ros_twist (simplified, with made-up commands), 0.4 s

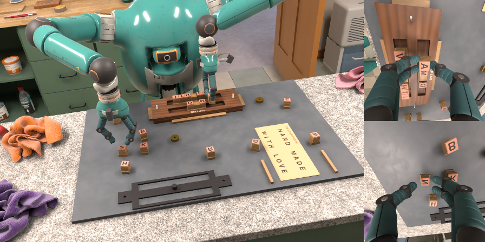R 576 -196 934, 0 0 -100, 17 98 0, 30, tips 0 -24 145, 12 24 147, -12 23 147. L 410 121 937, 14 0 -99, 99 -1 14, 17, tips 0 18 145, 12 -16 146, -12 -17 146. Base. Camera 1439 -65 1605, -80 6 -60, 14 99 -9

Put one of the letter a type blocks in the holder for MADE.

right_twist: {linear: {x: 0.004, y: 0.000, z: -0.011}, angular: {x: 0.00, y: 0.00, z: -0.03}}
right_gripper: {position: 0.031}
right_thumb: {thumb_x: 0.000, thumb_y: 0.000, thumb_z: 0.000}
right_index: {index_x: 0.000, index_y: 0.000, index_z: 0.000}
right_middle: {middle_x: 0.000, middle_y: 0.000, middle_z: 0.000}
left_twist: {linear: {x: -0.002, y: -0.008, z: -0.019}, angular: {x: 0.03, y: 0.00, z: 0.00}}
left_gripper: {position: 0.003}
left_thumb: {thumb_x: 0.000, thumb_y: 0.000, thumb_z: 0.000}
left_index: {index_x: 0.000, index_y: 0.000, index_z: 0.000}
left_middle: {middle_x: 0.000, middle_y: 0.000, middle_z: 0.000}
cmd_vel: {linear: {x: 0.000, y: 0.000}, angular: {z: 0.000}}
